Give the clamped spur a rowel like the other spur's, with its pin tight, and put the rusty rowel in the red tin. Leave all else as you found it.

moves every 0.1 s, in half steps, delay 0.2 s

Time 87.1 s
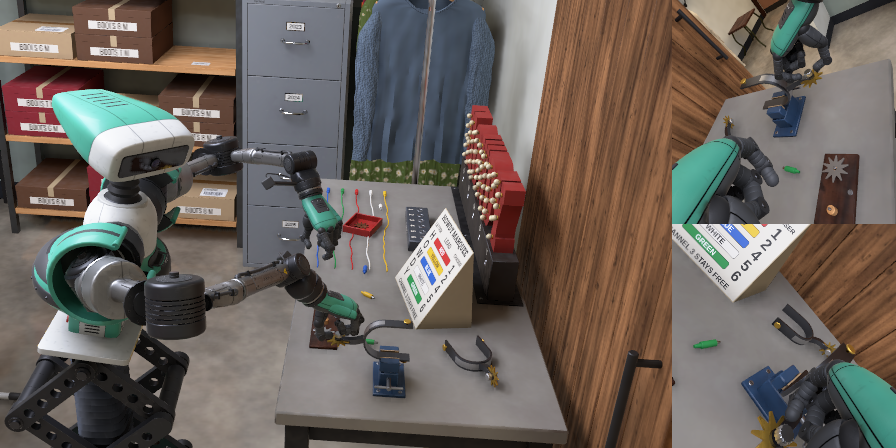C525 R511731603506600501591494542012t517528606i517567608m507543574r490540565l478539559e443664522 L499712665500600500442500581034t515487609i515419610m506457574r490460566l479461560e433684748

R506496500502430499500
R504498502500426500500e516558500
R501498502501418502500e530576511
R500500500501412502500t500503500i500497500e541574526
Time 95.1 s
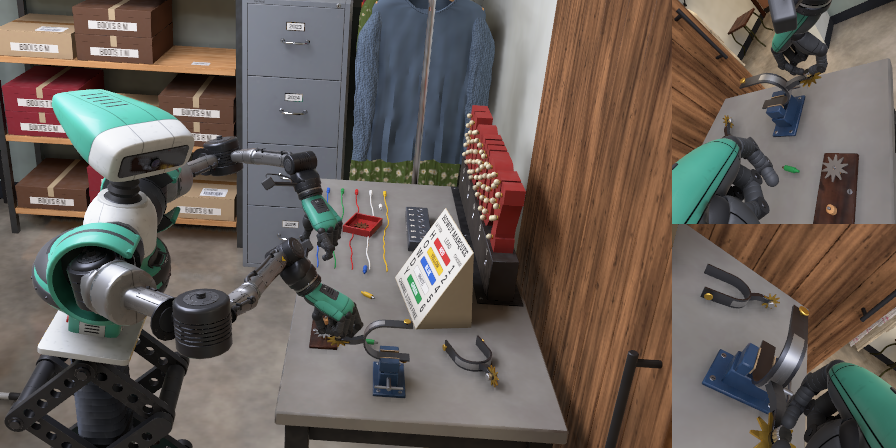C525 R511730603506600499595494469004t518533606i518559608m506545563r490542556l478542551e452675528 L499712665500600500442500581034t515487609i515419610m506457574r490460566l479461560e433684748

R496500501497582500500t500503499i500496499e533460582
R496500501497544500500t500499500i501500500r500499500e515470548
R497500500498482501500i500501500r500499500e492470497
R500500497500426500500t500498500i500502500
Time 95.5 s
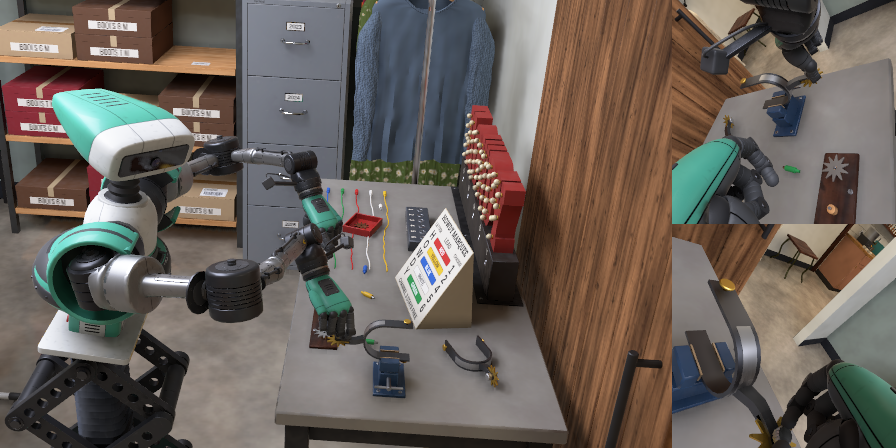C525 R511730603504600494554493416004t518533606i518559608m506545563r490543556l478542551e463670547 L499712665500600500442500581034t515487609i515419610m506457574r490460566l479461560e433683748

R500500497500394500500t500497500i499502500
R500500497500388500500t500495500i500505499m500500501
R503498500499386498500i500506499m500499505r500498503l500499501
R503498500499386498500i500504499m500498507r500499506l501498505e427520409
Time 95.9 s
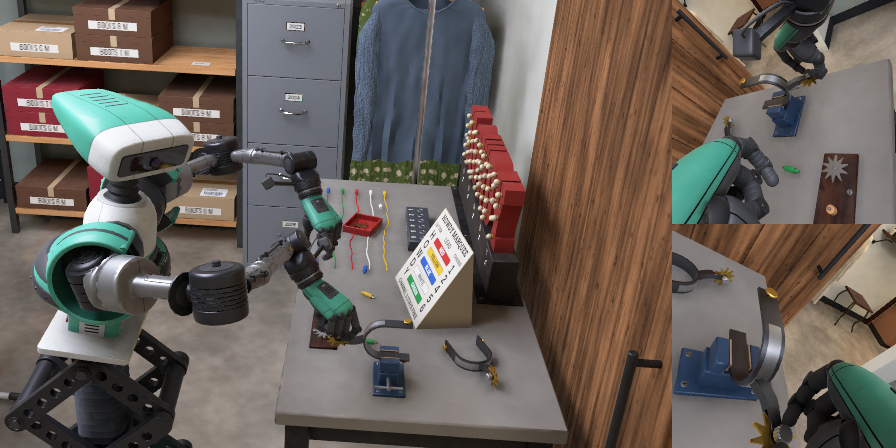C525 R510730603506600497589494455008t518530606i518562608m506545563r490542556l478542551e458667539 L499712665500600500442500581034t515487609i515419610m506457574r490460566l479461560e433684748

R503498500500392500500m500498508l500499504
R502498499502402499500i499500500m500500506r500500503l500499503
R503496500502410499500t499500500m500501504r500500502l500499504e467510471
R503498500502416499500r500500502
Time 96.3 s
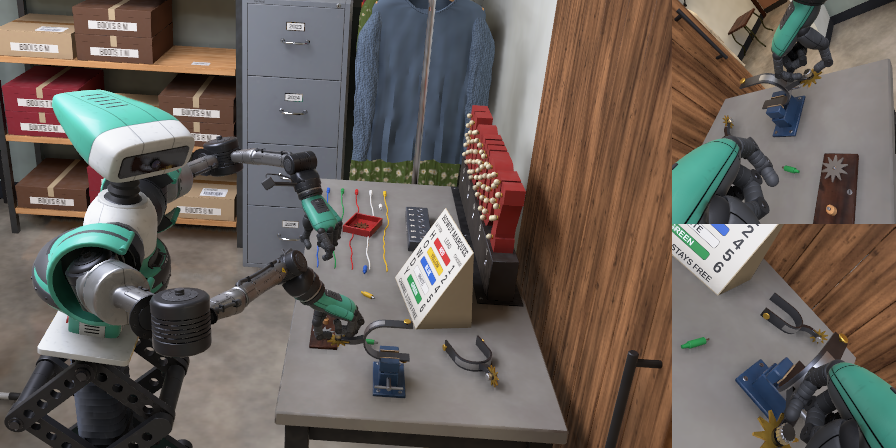C525 R511731603505600501595495531013t518527606i518567607m506543571r490540562l478540555e445671521 L499712665500600500442500581034t515487609i515419610m506457574r490460566l479461560e433684748

R504496499502420499500r500500502
R504498499502420499500m500500501r500500502l501500502
R504498502503416500500r500500502e523552512
R503498503501412502500t500502500i500499500l500500501e538564526
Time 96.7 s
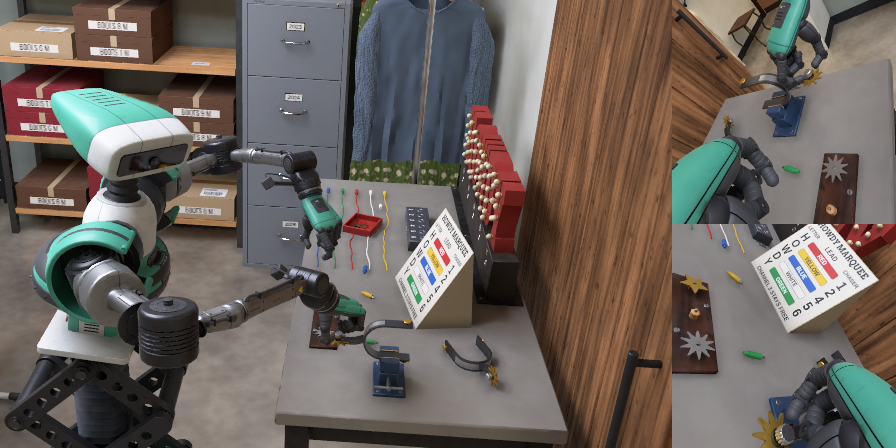C525 R511730603504600504561494579013t517527606i517567608m506544574r490540564l478539559e441673517 L498712665500600500442500581034t515487609i515419610m506457574r490460566l479461560e433683748

R500500503501404502500t501505500i501495500
R500498503501394502500
R498498504500388500500t500503500i500495500
R500498506500386500500i500495500e572504602
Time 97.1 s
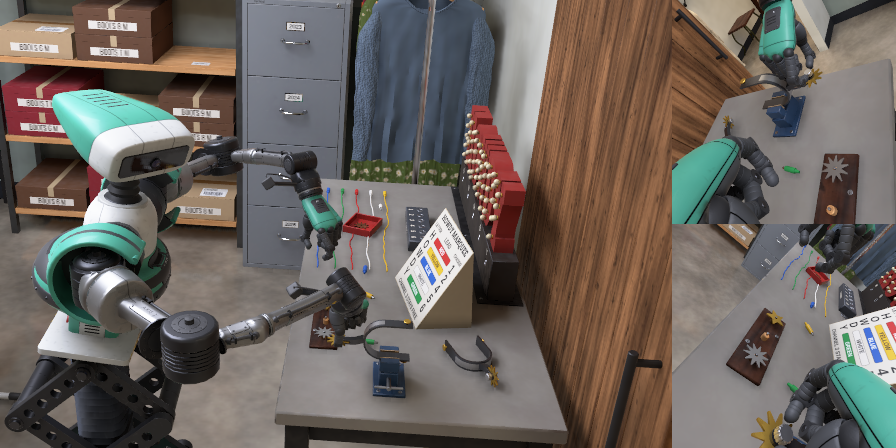C525 R511730603500600506499494600009t518530606i518564608m506543574r490540566l479539560e448683523 L499712665500600500442500581034t515487609i515419610m506457574r490460566l479461560e433684748

R498500504498386501500t500501500
R498498501498390501500t500502500i500499500
R498498501498418501500t500500499i500499499
R498498501496456501500t500503498i501496498m500500499r500500499l501500499
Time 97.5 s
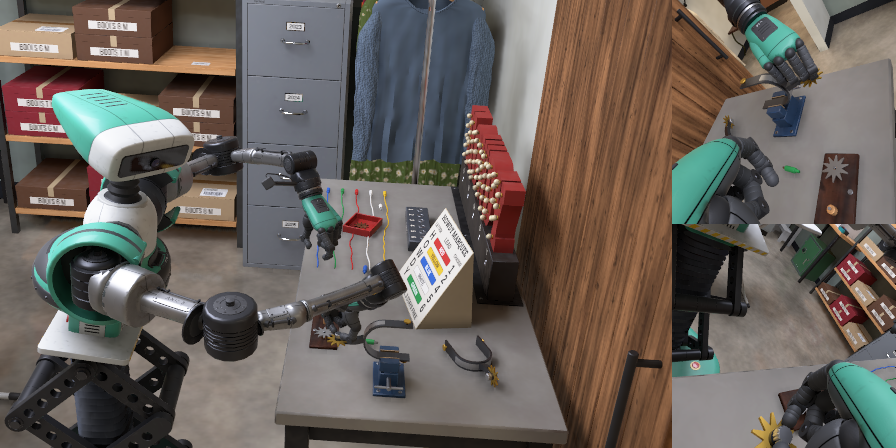C525 R511730604496600506426493567005t518532606i518560608m506544574r490540566l478539560e462685542 L499712665500600500442500581034t515487609i515419610m506457574r490460566l479461560e433684748

R499500498496518501500t501506497i502492496m500500497r500500497l501500497e495494485
R500500497497574500500t501508497i502491496
R500500494500604500500m500500497r500500497l501500497e450504390
R500500494500614500500t501509496i501491496m500500497r500500497l501500497
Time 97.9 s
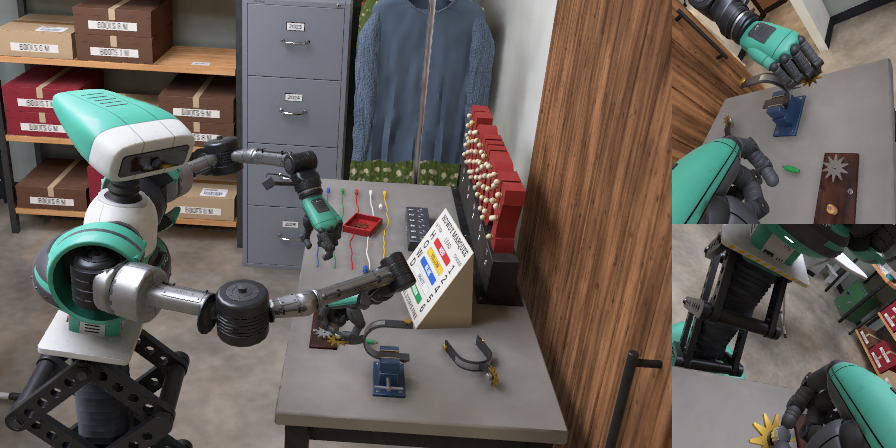C525 R511730604494600504418493557004t517533606i519559607m506544572r490540564l479539558e466685552 L499712665500600500442500581034t515487609i515419610m506457574r490460566l479461560e433684748

R499502496500616500500m500500497
R499502496503614500500m500500497r500500497l500500498e424490405
R498502494503608500500m500500497r500500497l500500498
R496502495502600499500
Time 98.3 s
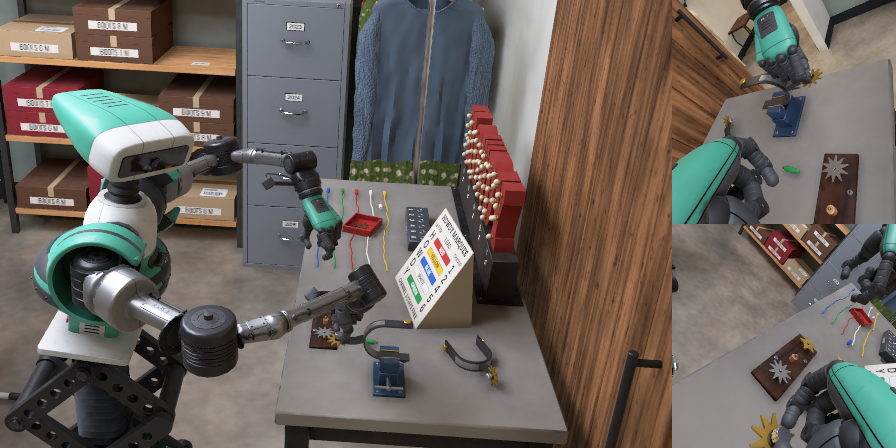C525 R512730604499600506485494599003t517533606i519559608m506544569r491540561l480539555e455685530 L499712665500600500442500581034t515487609i515419610m506457574r490460566l479461560e433684748

R497502497502594499500t502508496m500500497r499501498l500501498
R497502497502590499500
R496504498502586499500
R496504498502586499500m500501498r500501499l500501499
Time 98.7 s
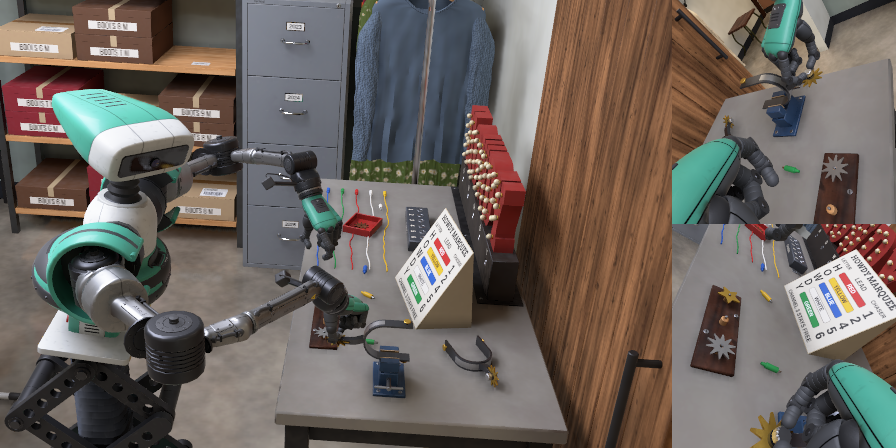C525 R512730603504600505553494585003t517533606i518559608m506544565r490540558l479540553e443681518 L499712665500600500442500581034t515487609i515419610m506457574r490460566l479461560e433684748

R494504500501588502500
R494502500500594500500
R494502500502604499500t502508496r500501499l500501499e552490548
R496502501502610499500
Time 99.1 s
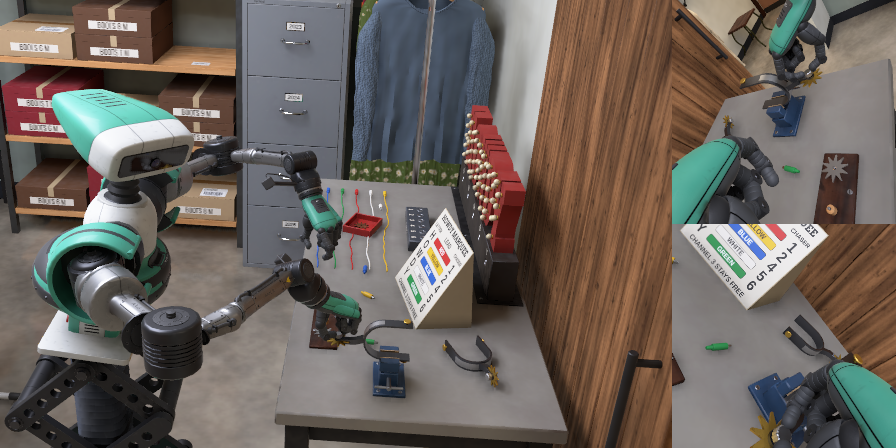C525 R511730603506600503592494538004t517534606i518559608m506545563r490541557l478541552e442678517 L499712665500600500442500581034t515487609i515419610m506457574r490460566l479461560e433684748

R496502501500614500500e576490588
R496502501499614498500
R495502504499614498500e564482606
R495502504500602500500t501505497i501494497r500501500e546462597
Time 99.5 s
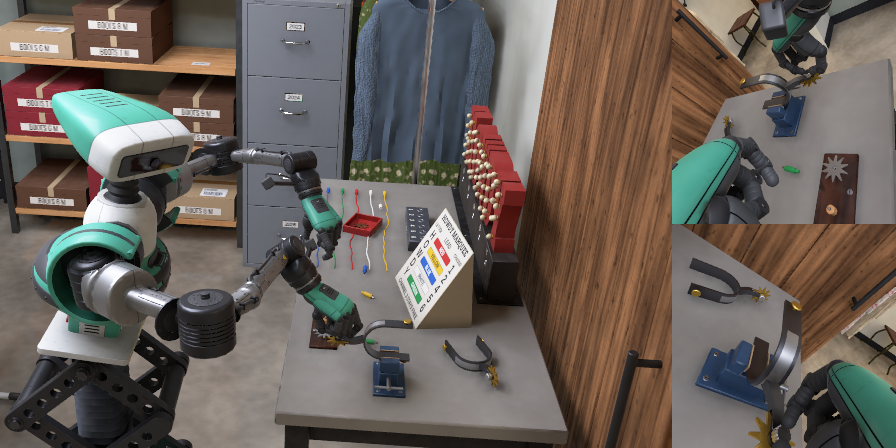C525 R511730602506600498592494461004t518533606i518559608m506545563r490542556l478542551e454676530 L499712665500600500442500581034t515487609i515419610m506457574r490460566l479461560e433684748

R497500503498568501500t500501500i500498500r500501500e527462572
R498500501497536500500t500499500i500501500r500499500
R498500501t500498500r500499500
Rt500497500i500502500
